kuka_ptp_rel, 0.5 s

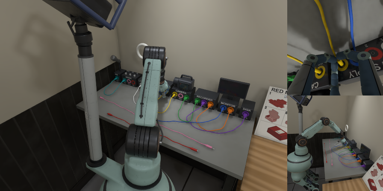R joints -23 43 82 -27 28 11, 617 227 36, 40 -1 -92, 77 55 33, 3, tips 0 -3 133, 15 3 132, -10 4 132. Torso joints 269. Base. Camera -437 -279 786, 70 46 -54, 52 -85 -4

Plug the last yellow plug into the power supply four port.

PTP_REL {A1 -0.28, A2 -0.59, A3 2.52, A4 -6.80, A5 -3.52, A6 6.85}
GRIP(0.0)
SET_thumb({thumb_x 0.0, thumb_y 2.9, thumb_z -1.7})
SET_index({index_x -2.7, index_y -1.5, index_z -2.1})
SET_middle({middle_x 4.1, middle_y -2.4, middle_z -2.2})
